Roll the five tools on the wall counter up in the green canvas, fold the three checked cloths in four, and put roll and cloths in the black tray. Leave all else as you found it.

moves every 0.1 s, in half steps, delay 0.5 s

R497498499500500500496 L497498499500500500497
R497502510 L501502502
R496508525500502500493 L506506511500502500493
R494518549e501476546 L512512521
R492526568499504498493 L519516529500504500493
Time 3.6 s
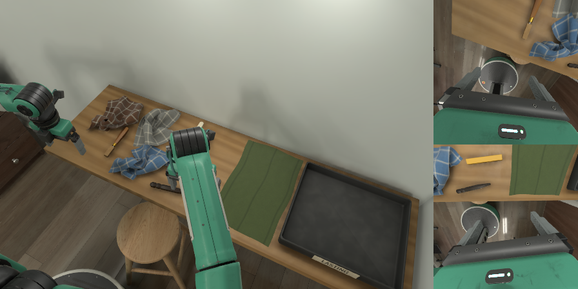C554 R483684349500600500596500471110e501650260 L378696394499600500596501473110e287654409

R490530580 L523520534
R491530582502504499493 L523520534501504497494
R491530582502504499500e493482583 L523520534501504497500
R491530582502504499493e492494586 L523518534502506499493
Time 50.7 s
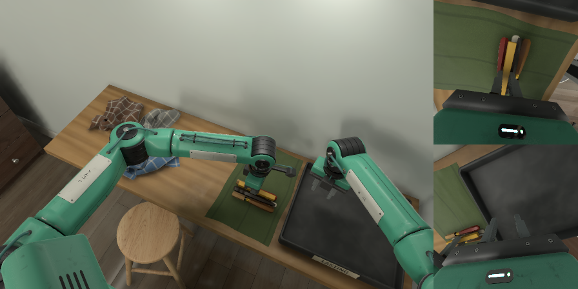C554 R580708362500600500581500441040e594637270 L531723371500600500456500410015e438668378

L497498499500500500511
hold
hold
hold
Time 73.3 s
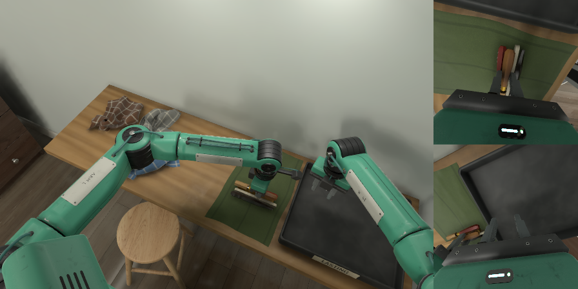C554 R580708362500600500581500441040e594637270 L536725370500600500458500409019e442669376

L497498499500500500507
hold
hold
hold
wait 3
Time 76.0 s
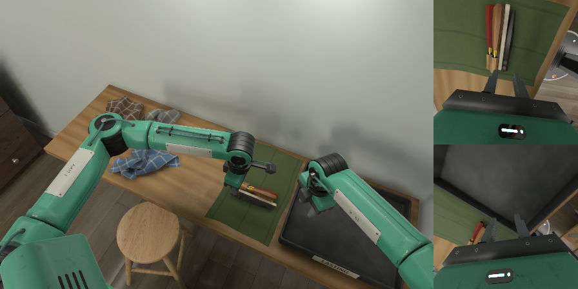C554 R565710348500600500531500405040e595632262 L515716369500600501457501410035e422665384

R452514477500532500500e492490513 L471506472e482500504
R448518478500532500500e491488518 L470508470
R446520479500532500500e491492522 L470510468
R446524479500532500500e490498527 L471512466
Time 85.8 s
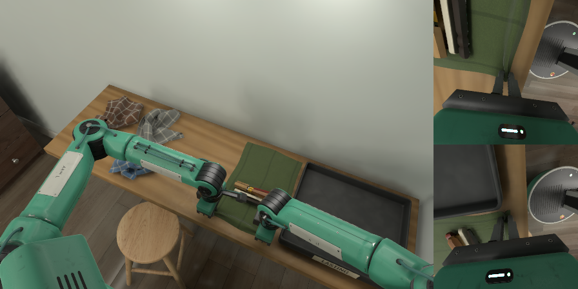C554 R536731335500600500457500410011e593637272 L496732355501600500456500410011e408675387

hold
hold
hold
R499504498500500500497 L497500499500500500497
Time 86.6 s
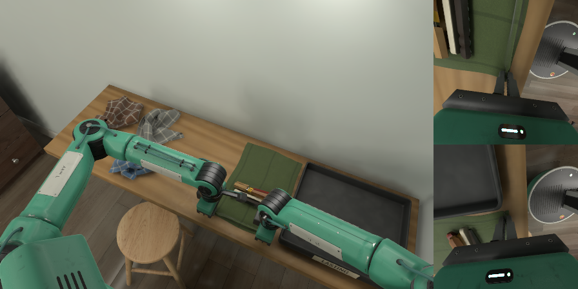C554 R536731335500600500457500410005e593637272 L496732356500600500457500410007e408675387

R499500496 L496496495
R495496493 L494494489
R493492487 L489492481
R489492481 L484490474
R486494471 L482492468
R484494467 L482494468
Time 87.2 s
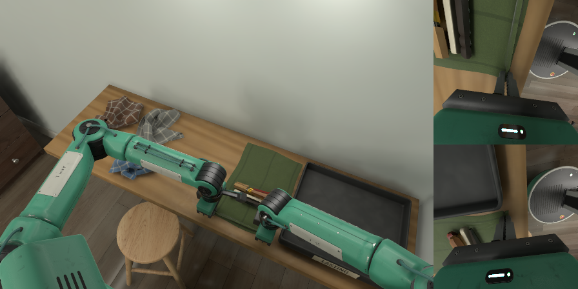C554 R536731335500600500457500410003e593637272 L496732356501600500457500410006e408675387

R488488479 L488490479
R495480491 L495482493
R499470503 L501470504
R503462508498500501500 L503460508498500501500
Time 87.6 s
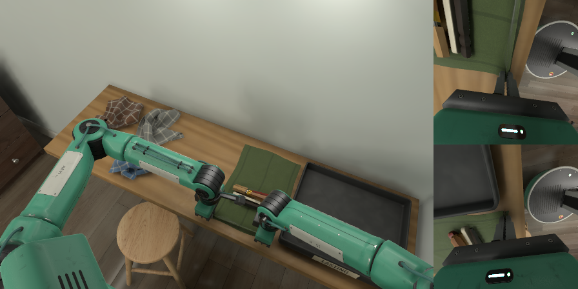C554 R535731333500600500457500410003e594636271 L494731352501600500457500410006e408674387

R505460513492500503500 L505460513493500505500
R509464518487500505500e491486512 L506466517487500507500
R510470522484500508500 L510470524486500507500
R511472526484500508500 L512472528486500507500
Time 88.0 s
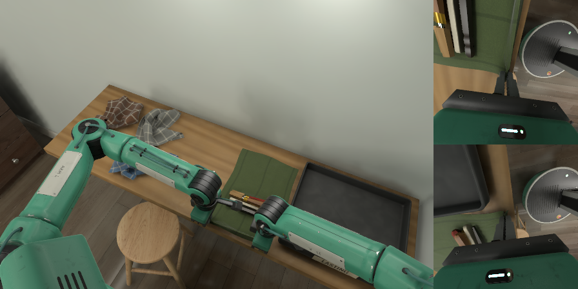C554 R533728328500600500457500410003e594635269 L492729348500600500457500410006e407674387

R512478528486500507500 L512478528484500508500
R514482529484500508500 L512482530484500508500
R515486531484500508500 L513486531484500508500e514498497
R515488531483500506500 L513488531484500508500e522494496
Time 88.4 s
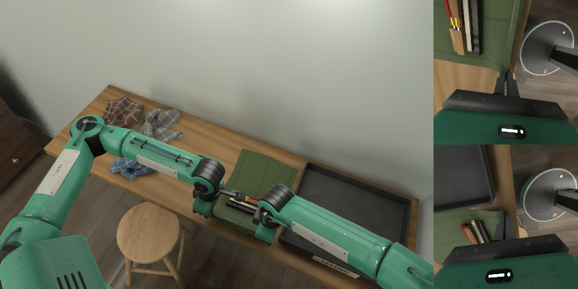C554 R535720332497600494457493410003e593632269 L494721351497600494457493410006e409670387

R515492531483500506500 L513492531484500508500
R514496529484500508500 L513496531486500507500
R514498529484500508500 L513498531484500508500
R512506528484500508500 L512504530484500508500
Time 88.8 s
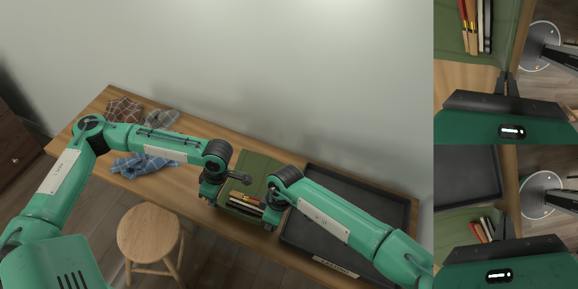C554 R538716338491598482458480412003e591633274 L497717358491598482458480412006e411670386

R511508526484500508500 L511508526484500508500
R512510523483500506500 L510510524484502508500e531496491
R510510522483500506500 L510510522484502508500e533488491
R509510520484500508500 L509508520486500507500e535496490
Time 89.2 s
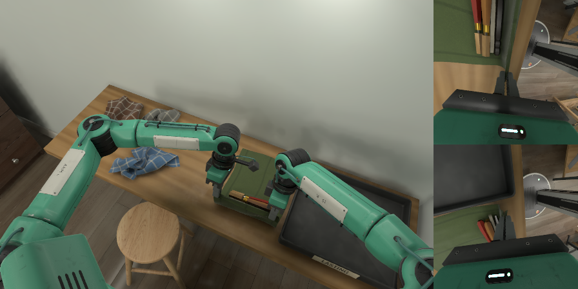C554 R541714344486595472459468414003e589635280 L500715364486595471459468415006e414670386

R507510514486500507500 L505510515487500507500e533500491
R504508511487500507500 L504510511489500506500e526498491
R503504508491500503500 L503504508492500503500e523492494
R501502504494500502500 L500504506494500502500e517498494
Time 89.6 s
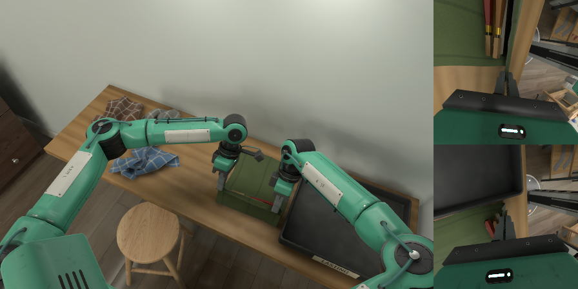C554 R544716350481590460461456419003e586640288 L503717370481589459461455420006e420671384

Le511502496
hold
R499500498 L497498497500500500497
L497498499
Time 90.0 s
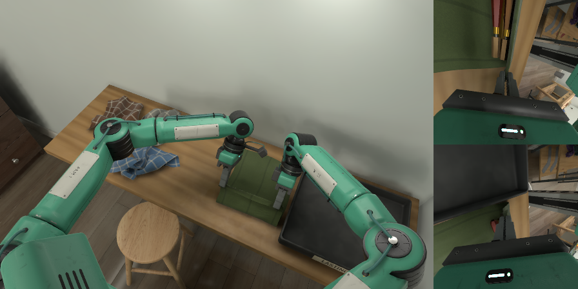C554 R546719354476584451464445425003e582645294 L505719374476584451464445425006e426670383

hold
hold
hold
R500500500 L498500501
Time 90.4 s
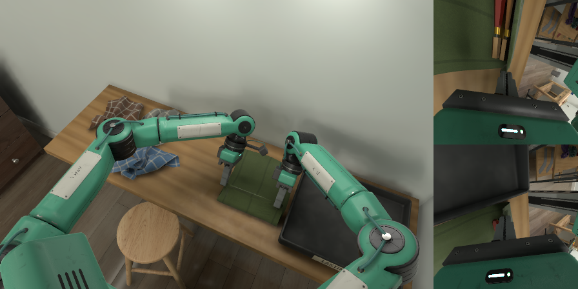C554 R546719355475582449464443426003e581646296 L505720375475582448464443426003e427669382

R501502502 L499504503
R501504504 L499506504
R501504504 L499506504
R501504502 L499504504
R501504502 L499504503
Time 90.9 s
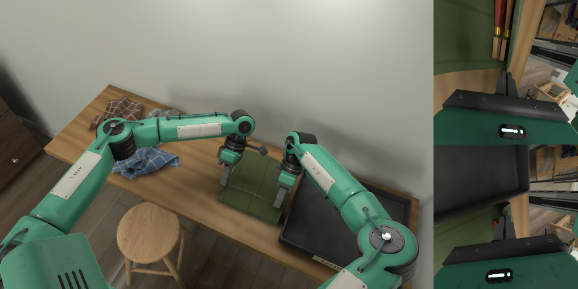C554 R546719355475582449464443426003e581646296 L505720375476582448464443426002e427669382

hold
hold
hold
R497498499500500500514 L497498499501500502514
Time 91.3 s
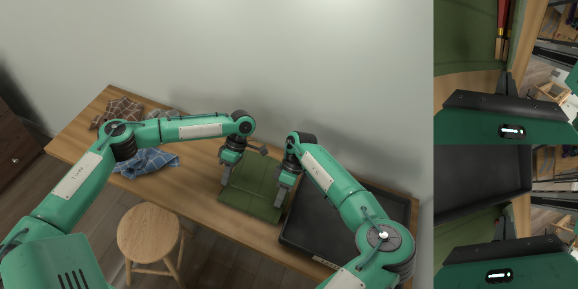C554 R547721356475582449464443426003e580647297 L506721376476582448464442426002e428670382

hold
hold
hold
hold
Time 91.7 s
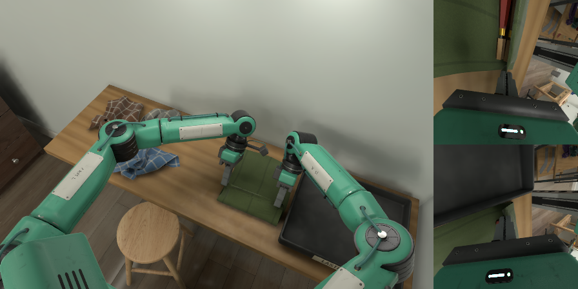C554 R547721356475582449464443426003e580647297 L506722376476582448464443426002e429670382

hold
hold
hold
hold
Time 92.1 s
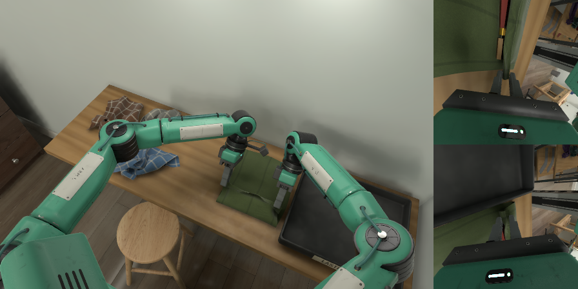C554 R547721357475582449464443426017e580647297 L506722376475582448465442426016e429670381

hold
R500500500501500497500 L499500503503500497500
R502502506503500497500 L500500506505500496500
R505502513507500495500 L505500513507500495500
R509502518509500495503 L509502518509500495503
R512500521513500493500 L510502522513500493500
R511498526516500492500 L511498526516500492500
R514494533522500490500e494486502 L513494531520500491500e506478498
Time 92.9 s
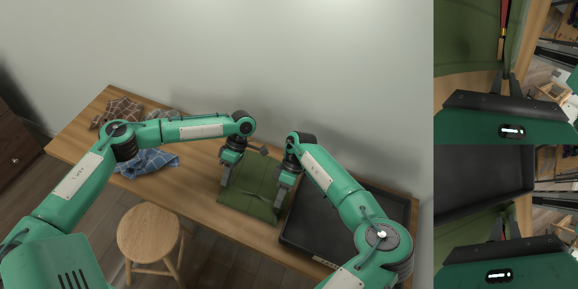C554 R547721357476583449464444426017e580647297 L506722377476583449464444425016e429670382

R518490538526498489506e494482502 L518492538526500489506
R522492545527498486500 L521494548529500486500
R525498553529500486504 L526498555529500486504
R529502564531500485500 L529502564529500486500
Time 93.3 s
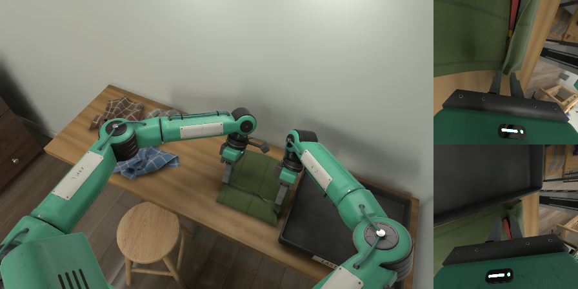C554 R549722361479587456462451422020e580647298 L508723381479587456462451422019e429669381

R535502570531500485503 L533502571531500485503
R535502570527500486500 L533502571527500486500e524494490
R531502565523500488500 L532504567524500490500e531494485
R523502553518500491500 L526504555520500491500
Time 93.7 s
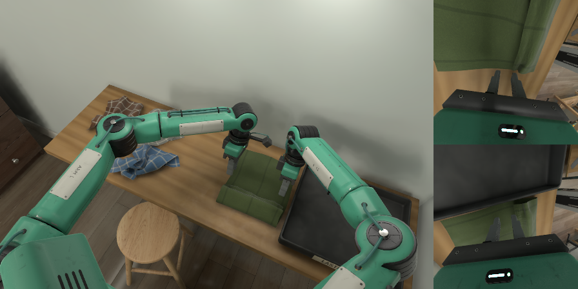C554 R554721372488596475459472413030e579643297 L513722392488596475458472414029e429663382

R518504538513500493500e484510516 L518502538514500493500
R509498520509500495500 L507498521
R500498506
hold
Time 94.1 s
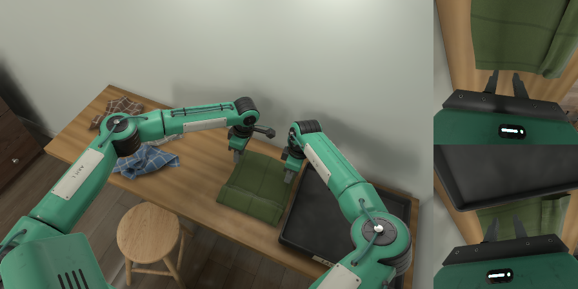C554 R562722387497600494457493410033e577644300 L521723407497600494457493410032e434661380

hold
R501508504 L501506502
R503516509 L503516508
R505526513 L504524511
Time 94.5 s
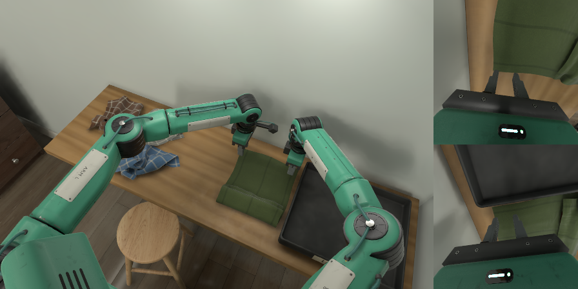C554 R564723392500600500457500410033e575644302 L523724412500600500456500410032e436661379

R507528514 L504526511
R503524508500500500500 L502524506
R498518501 L498520501
R499512498 L497514499
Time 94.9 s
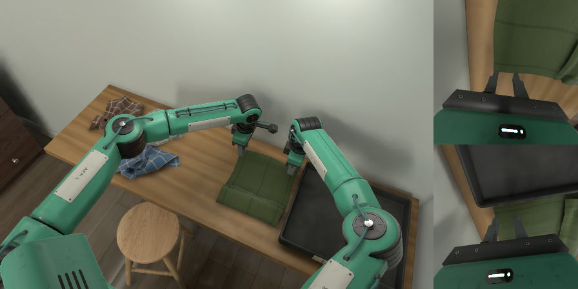C554 R565725393500600500457500410033e574646303 L524725413500600500456500410032e437662378

R499510498 L497510497
hold
L497502497
R497502499 L497500499
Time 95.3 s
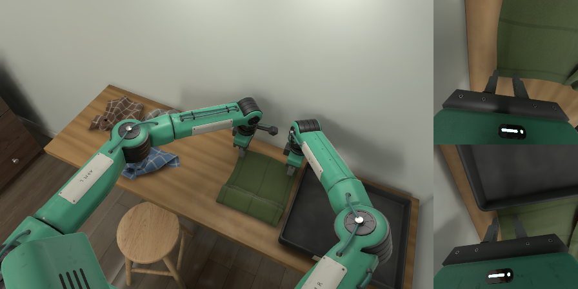C554 R566730396500600500457500410033e573650305 L525731415500600500456500410032e439666377

hold
hold
hold
hold
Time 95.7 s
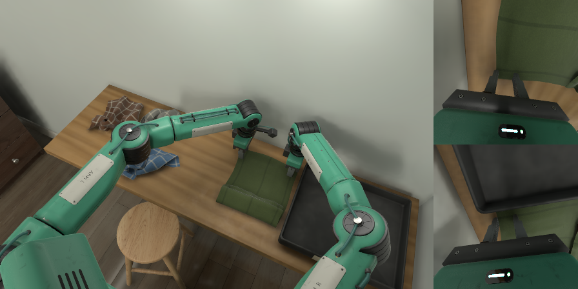C554 R566731396500600500457500410033e573651305 L524732415500600500456500410032e439667377

R497502497500500500497 L497500497500500500497
R496502495500500500493 L497500497500500500493
R496502495 L496500495
R498502494500500500497 L496500495500500500492
R498502494 L496500495
R496502495500500500496
R496502495 L496500495500500500494
R496502495500500500496
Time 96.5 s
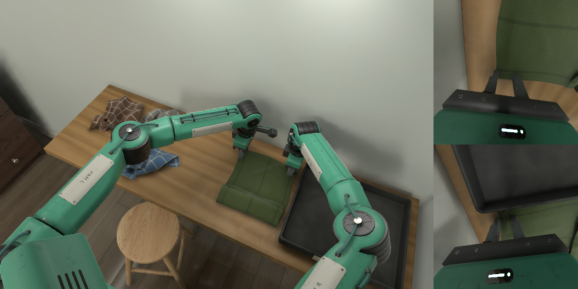C554 R566731395500600500457500410026e573651305 L524732414500600500456500410032e439667377

R495502493 L494500496500500500496
R495502493500500500496 L494500496500500500492
hold
R498502494500500500497 L497500497500498500497
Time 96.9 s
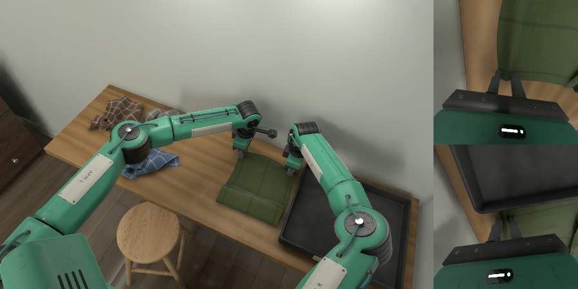C554 R565731395500600500457500410019e574650305 L524732414500600500456500410018e438667377

hold
R498502494497500499497 L496500495
R495502493
R496502495500500500500 L494500496499500498497
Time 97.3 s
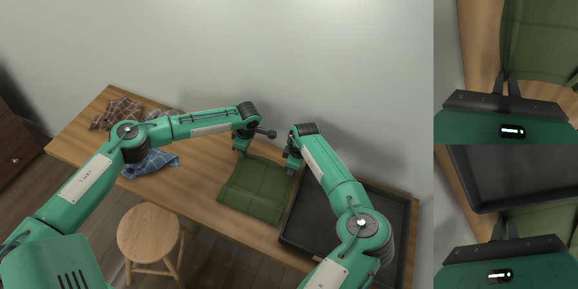C554 R565731394500600501457500410011e574650304 L524732413500600500456500410010e438667378

R496502495 L496500495
R496502495500500500497 L496500495
R498502494
L497500499500500500497
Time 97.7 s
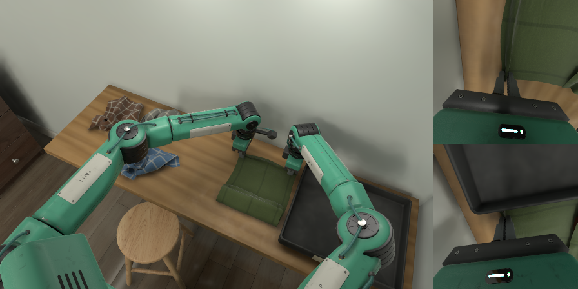C554 R565731393500600500456500410002e574650304 L524732412500600500457500410008e437666378

hold
hold
hold
R499496496 L497492497
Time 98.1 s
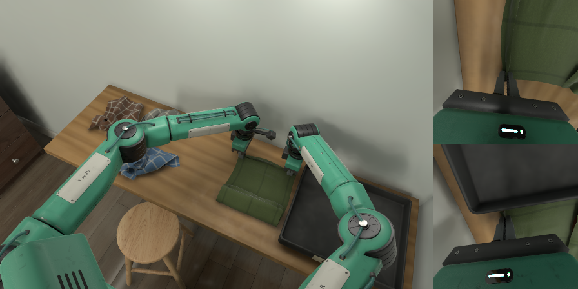C554 R564731393500600500456500410002e575649303 L523732412500600500457500410006e436667379

R498488494 L497484497
R495474493 L496474495
R494460489 L495462491502500499500
R491452486502500499500 L491452486504500499500
R490448482504500499500 L490448482504500499500e485470505
R488444477505500496500 L487446475506502498500e479464507
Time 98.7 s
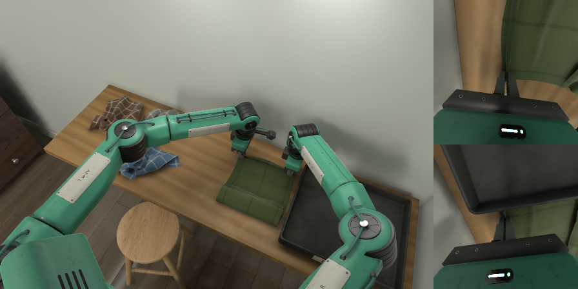C554 R564731393500600500456500410002e575649303 L523732412500600499457500410006e436666379

R485442469505500496500e512458473 L484442472506500498500e475464507
R479446465508500497500e512460468 L481446464507500495500e468470511
R479448465509500497500 L480450462507500495500e469472509
R477456459509500497500 L478458457509500495500e465474508
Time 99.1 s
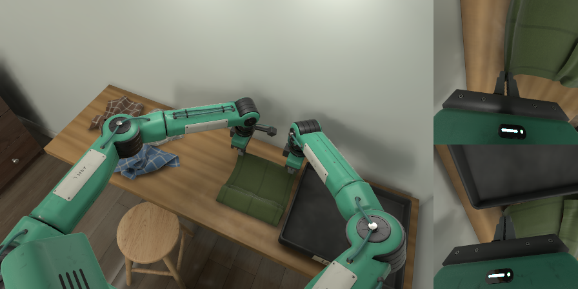C554 R563723391500600501456501410002e576645301 L522724410501600501457501410006e433663380

R477458453511500494500 L475460454511500494500
R474466450511500494500 L474466450511500494500
R471472449511500494500 L473472446511500494500
R471480447513498493500 L472480444513500495500
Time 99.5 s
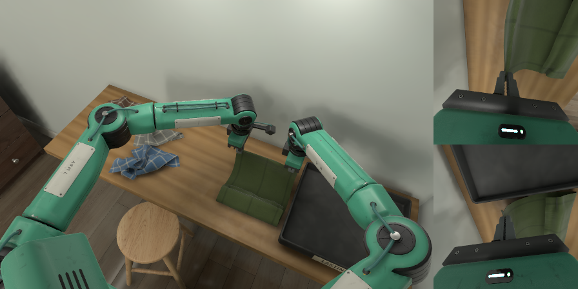C554 R560711384503600507456508410002e581634291 L519712403504600507457508410006e425653383

R472484444513498493500 L470486445513500495500
R471488442513500495500 L471488442511500494500e477482502
R469490443513500495500 L471490442511500494500e479482501
R470494445513500493500 L471494442511500494500e483484500
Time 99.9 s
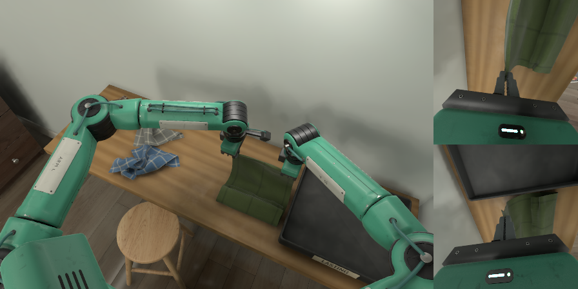C554 R555704373508599515457517411002e585626281 L514705393508599515457517411006e416647384

R473496448511500494500 L473498446513500493500
R473504448511500494500e505490473 L473504448511500494500
R474510450511500494500e505490477 L474510450511500496500
R475516452511500494500e505498483 L475516452511500496500
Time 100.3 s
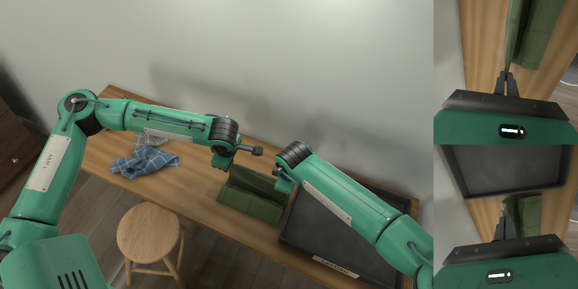C554 R549702362512596525458527413002e588622270 L508702381512596524458527413006e410643385

R476520455511500494500 L476520455511500496500
R480522460511500496500e514522491 L480522460509500495497
R482522466511500496500e520538495 L482524466509500495500
R485526469511500494500e517536500 L482526468509500497500
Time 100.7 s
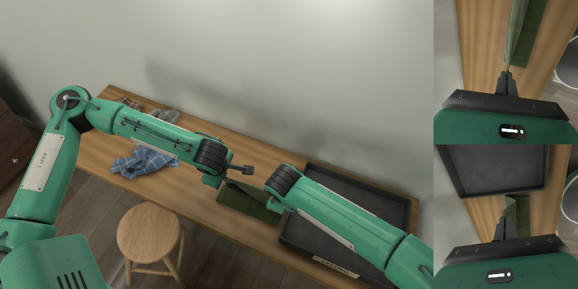C554 R544703351516593533460536416002e590619264 L503703370516593533460536416003e408641385

R484528472509500495500 L485528469509500497500
R484530474509500495500 L484530474511500494500
R488532477509500495500 L486532479511500494500
R490532482509500495500 L490532484509500497500
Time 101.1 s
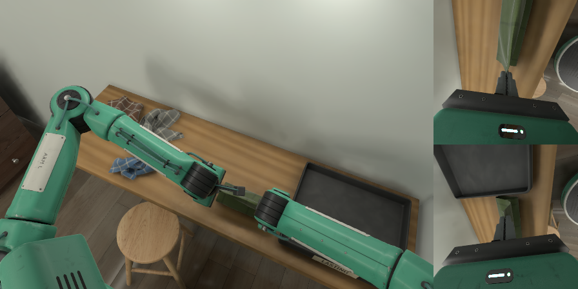C554 R540707343518590539461543419002e591621261 L499707363519590539461543419002e408641385

R493532487509500495500e509538514 L493532487508500497500
R495530491e512550511 L495530491506500498500
R496528495504500499500 L496530495504500499500
R497528497504500499500 L497528497503500497500
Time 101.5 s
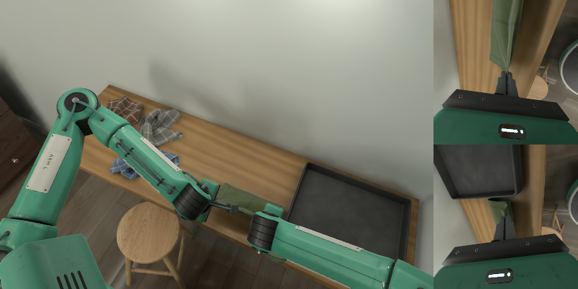C554 R538713338522586545463550422002e594627262 L497713357522586545463551422002e411643385

R496528495504500499500 L496528495
R497524497 L497524497502500499500
R497520497502500499500 L497520499502500499500
R499516498501500497500 L497516499502500499500e503506501
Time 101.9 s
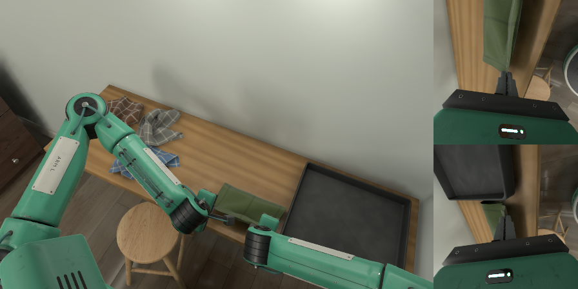C554 R537720335524584549464555424002e596635264 L496720355524584550464555425002e414647385

R497510499501500497500 L497510499502500499500
R497504499 L497504499
hold
hold
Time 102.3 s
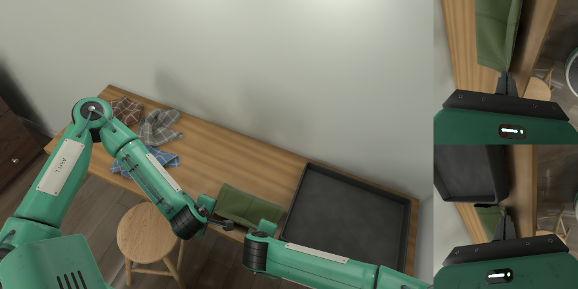C554 R536726335524583551464556426002e597640266 L496726354524582551464557426002e416651385

hold
R497498499500500500514 L497498499500500500513
hold
hold
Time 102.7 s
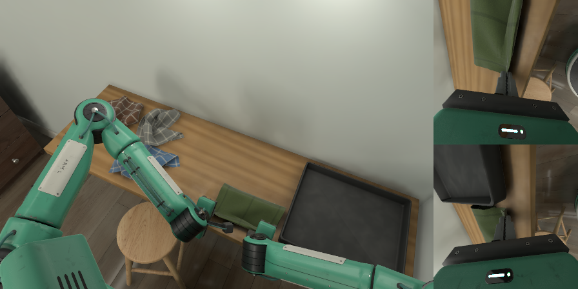C554 R536728335525582552465557426002e597642267 L495728354525582552464557426002e417652385

hold
hold
hold
hold
R496498495498500501500 L496498495498500501500
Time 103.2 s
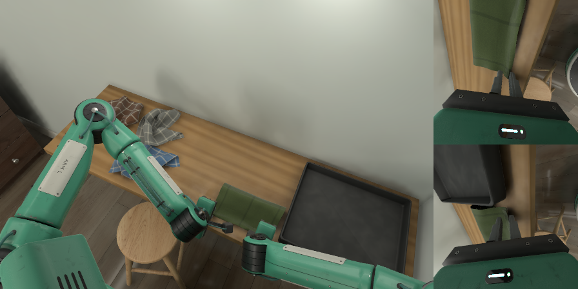C554 R536728335525582551465557426016e597642267 L495728354525582552464557426015e417652385

R494498489494500502500 L492498490494500502500
R490498484491500505500 L490498482491500503500
R488496479487500507500 L488496479487500507503
R484492474482500509500 L484492474482500509500
R484486472478500510511e495472493 L482486472478500510500
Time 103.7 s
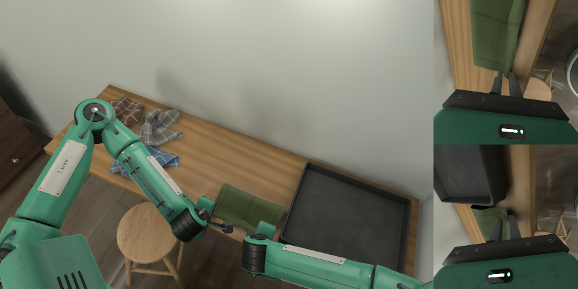C554 R536728335525582551465557426016e597642267 L495728354525582552464557426015e417652385

R487478481476500510500 L480480479475496509500
R492470494474500511522 L478474493474492509503
R495460517475502513500 L470468512474486509500
R496454537477500512517 L463462528475484507503
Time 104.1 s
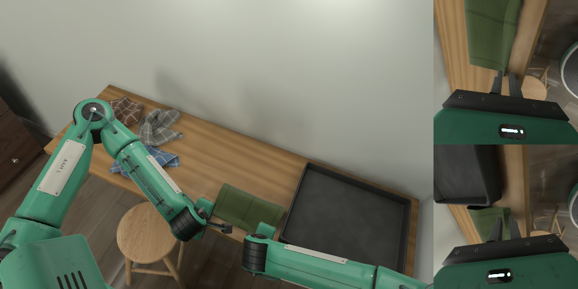C554 R535728332522586546463551423016e597641266 L494728351522586546463551423019e416653385

R496456550477500512500 L454458537475482507500
R493466553478500510514 L451460541475480507500e422486502
R491482554482500509500 L453464542480476505500e430488499
R489496555486500507514 L458470542486474503503
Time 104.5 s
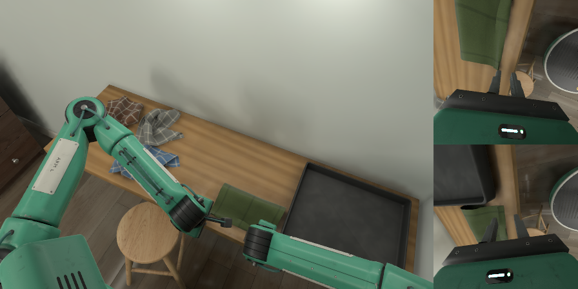C554 R533724328515594531460535415044e596635264 L490724347515594531462534414021e411652386

R486502558489500506500 L458474544489470504500
R483504559491500503510e469506562 L457476547489470504500
R480506558491500503500e467510563 L459478546491472503500
R480508552493500505505e469512556 L464482542491476503500
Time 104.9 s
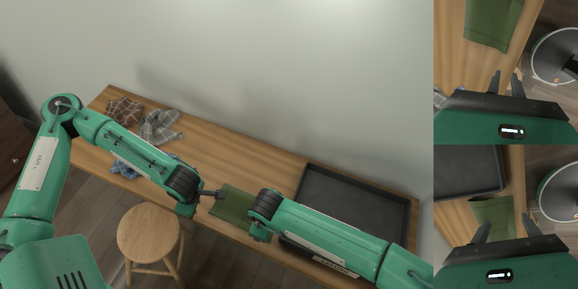C554 R532715339506599513457514411075e591630271 L480716356506599513475514404024e392649387

R484508539495500504500e477514542 L473488531492482503500
R490506527496500501500 L484492520496488501503
R496502512 L491496510
hold
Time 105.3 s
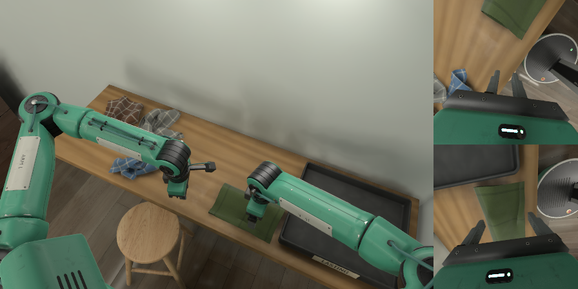C554 R529715352502600504457505410099e585632284 L472710365502600505495505400027e379648386

R499498498 L499498496500500500500
hold
hold
hold
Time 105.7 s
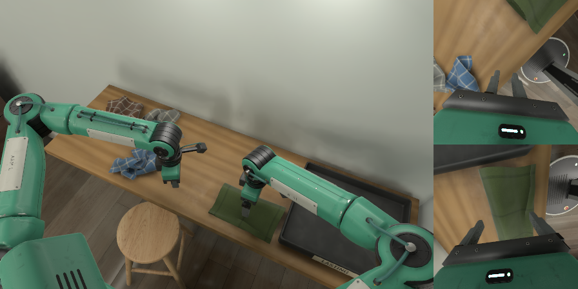C554 R526717360500600500457500410104e582634290 L467708372500600500507500400030e374649385

hold
R501498497 L501500497
R503498497 L504500499
hold
